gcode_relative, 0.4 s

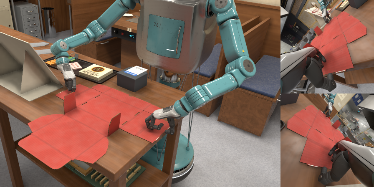R 511 -282 -2, 9 6 -99, 42 90 9, 29, tips 16 17 107, 16 77 108, 6 43 74. L 512 225 -4, 9 -6 -99, -42 90 -9, 28, tips 16 -16 107, 16 -76 107, 6 -44 75. Base. Camera 1260 602 630, -74 -47 -48, -57 82 6

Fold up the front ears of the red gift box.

T1 G91 G1 X7.9 Y36.0 Z0.2 A0.0 B0.0 C0.0 S28.1
T2 G91 G1 X4.7 Y36.8 Z-0.4 A0.0 B0.0 C0.0 S28.5
T2 M100 (thumb) 1.0 -0.9 0.0
